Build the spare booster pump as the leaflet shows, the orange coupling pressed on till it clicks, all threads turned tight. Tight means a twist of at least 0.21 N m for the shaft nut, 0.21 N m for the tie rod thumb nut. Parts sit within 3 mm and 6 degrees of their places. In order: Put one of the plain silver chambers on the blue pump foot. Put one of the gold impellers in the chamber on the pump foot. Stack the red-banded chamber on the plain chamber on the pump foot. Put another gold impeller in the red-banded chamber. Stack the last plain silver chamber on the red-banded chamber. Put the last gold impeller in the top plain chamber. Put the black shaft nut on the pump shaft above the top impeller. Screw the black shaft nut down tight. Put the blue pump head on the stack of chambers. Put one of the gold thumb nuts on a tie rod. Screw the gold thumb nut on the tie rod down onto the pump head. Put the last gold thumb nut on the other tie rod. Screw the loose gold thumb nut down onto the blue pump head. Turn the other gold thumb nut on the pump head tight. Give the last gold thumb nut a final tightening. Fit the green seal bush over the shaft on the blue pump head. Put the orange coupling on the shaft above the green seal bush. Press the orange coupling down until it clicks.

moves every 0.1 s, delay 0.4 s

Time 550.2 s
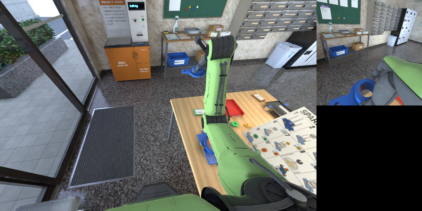C549 R551574380473588540574492567032t514514624i515578625m506545562r490542556e554599316 E492548

B574503545
B574504545
B573504544
B572503542
B571503541
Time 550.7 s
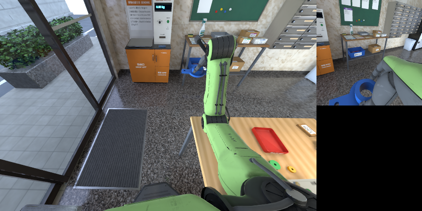C549 R551574380473588540574492567032t514514624i515578625m506545562r490542556e554599316 E492548

B570503542
Rt504523496i503478496r499501500 B568503542
B566503539
B563503538
B560503536
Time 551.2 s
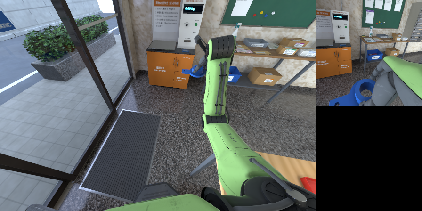C549 R551574380473588540574492567032t514514624i515578625m506545562r490542556e554599315 E492548

B557502533
B555502531
B551502530
B547502528
B543502524
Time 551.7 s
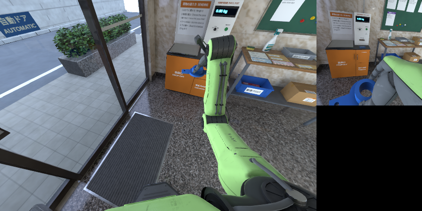C549 R551574380473588540574492567032t515514624i515578626m506545562r489543556e555599314 E492548

B539501522
B535501518
R501497497 B530501516
B525501514
B521501510
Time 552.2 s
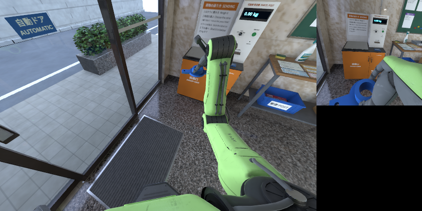C549 R551574380473588540574492567032t515514624i515578626m506545562r489543556e556599313 E492548

B516501507
B511501504
B506501503
B502501501
B500501499
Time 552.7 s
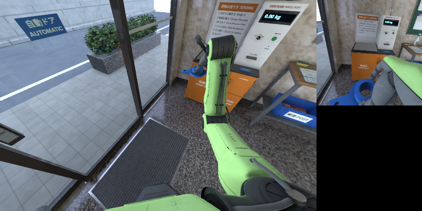C549 R551574380474588540574492567032t515514624i515578626m506545562r489543556e557599311 E492548

B500501495
B500501490
B500501485
B500501481
B500501477
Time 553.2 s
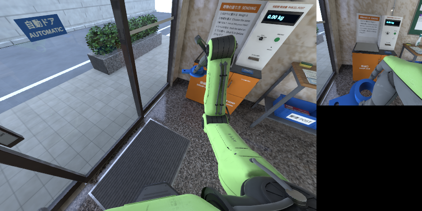C548 R551574380473588540574492567032t515514624i515578626m506545562r489543556e557599311 E492548

B500501473
R500497499500500500500 B500501468
B500501464
B501501460
R501498498 B501501457
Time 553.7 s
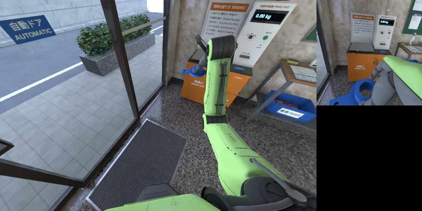C549 R551574380473588540574492567032t515514624i515578626m506545562r489543556e558599310 E492548

B500501453
B500501449
B501501447
B501501443
B501501440
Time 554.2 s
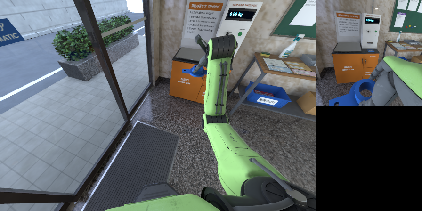C549 R551574380474588540574492567032t515514624i515578626m506545562r489543556e557599310 E492548

B501501437
B501501434
R500497498 B500501431
B501501429
B501501428
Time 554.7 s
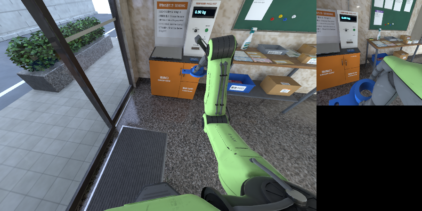C549 R551574380474588540574492567032t515514624i515578626m506545562r489543556e559599309 E492548

B501501425
B501501422
B502501420
B501501419
R500498498 B501501417
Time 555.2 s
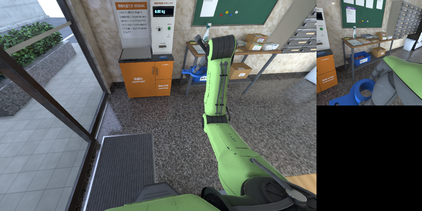C549 R551574380474588540574492567032t515514624i515578626m506545562r489543556e560599309 E492548

B501501417
B501501416
B501501415
B501501413
B501502413
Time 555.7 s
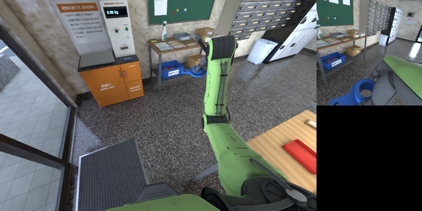C549 R551574380474588540574492567032t515514624i515578626m506545562r489543556e560599309 E492548

B501502413
B501502414
B501502414
B501502414
B502502415
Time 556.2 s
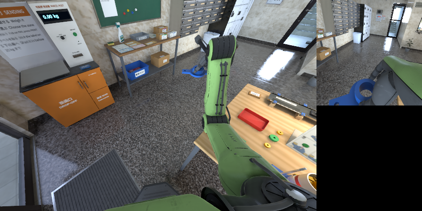C549 R551574380474588540574492567032t515514624i515578626m506545562r489543556e560599308 E492548

B502502416
B501502416
B501502417
B501502420
B502502422
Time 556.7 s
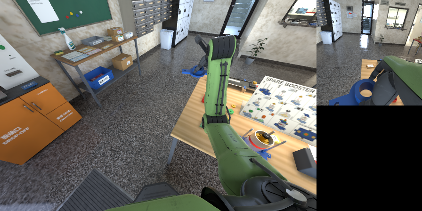C549 R551574380474588540574492567032t515514624i515578626m506545562r489543556e560599309 E492548

B502503423
B503503424
B503503426
B502503429
B502503431
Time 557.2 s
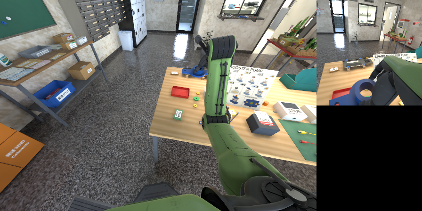C548 R551574380474588540574492567032t515514624i515578626m506545562r489543556e560599309 E492548

B502503435
R499497499 B502503437
B501503440
B501503444
B501503447
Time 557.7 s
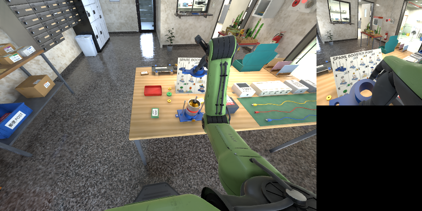C548 R551574380474588540574492567032t515514624i515578626m506545562r489543556e559599309 E492548

B501503450
R499498499 B501504453
B501504457
B500504461
B500504465
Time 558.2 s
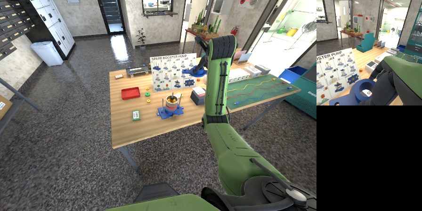C549 R551574380474588540574492567032t515514624i515578626m506545562r489543556e557599311 E492548

B500504469
B500504473
R499498500 B500504476
R499498499 B500504481
B500504485
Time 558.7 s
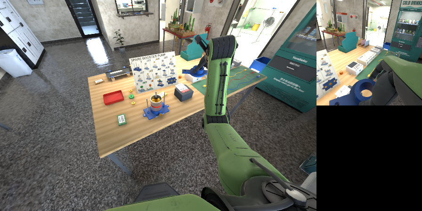C548 R551574380474588540574492567032t515514624i515578626m506545562r489543556e558599310 E492548

R499497499 B499504489
B499504493
hold
R499498499
hold
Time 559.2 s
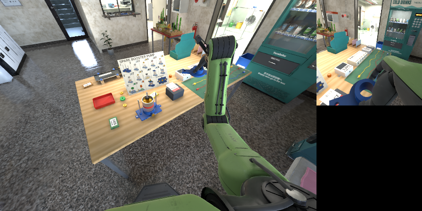C549 R551574380473588540574492567032t515514624i515578626m506545562r489543556e557599310 E492548

hold
hold
B500500501
B500500509
B499500520
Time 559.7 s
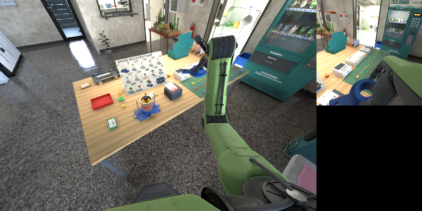C549 R551574380473588540574492567032t515514624i515578626m506545562r489543556e557599311 E492548

B498500526
B499500519
hold
hold
hold
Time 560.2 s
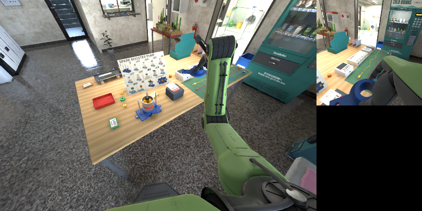C549 R551574380473588540574492567032t515514624i515578626m506545562r489543556e555599311 E492548

hold
hold
hold
hold
hold
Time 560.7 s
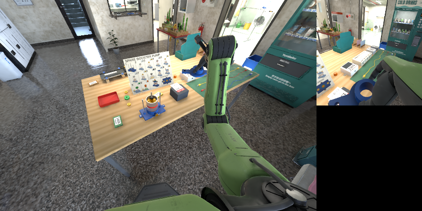C549 R551574380473588540574492567032t515514624i515578626m506545562r489543556e556599311 E492548

R491502499500497500500
R480506499499494500500
R468511500499491500500
R461514500499488501500
R457517500499487501500
